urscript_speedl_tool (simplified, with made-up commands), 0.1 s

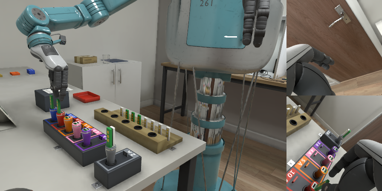R -230 177 583, 1 100 0, 69 -1 -73, 8, tips 16 31 123, 15 62 126, 7 45 64. L 207 3 436, 0 100 0, 39 0 92, 96, tips 15 12 123, 21 -106 124, 4 -106 125. Base. Camera 313, 1 28 96, 100 -4 0

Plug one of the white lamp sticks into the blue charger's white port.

right: speedl(in_tool([0.189, 0.010, -0.021, 0.00, 0.00, 0.00]), a=5)
right: rq_move(237)
right: set_thumb([0.000, 0.000, 0.000])
right: set_index([0.000, 0.000, 0.000])
right: set_middle([0.000, -0.012, 0.013])
left: speedl(in_tool([0.000, 0.000, 0.000, 0.00, 0.00, 0.00]), a=5)
left: rq_move(0)
left: set_thumb([0.000, 0.000, 0.000])
left: set_index([0.000, 0.000, 0.000])
left: set_middle([0.000, 0.000, 0.000])
set_base([0.000, 0.000, 0.00])
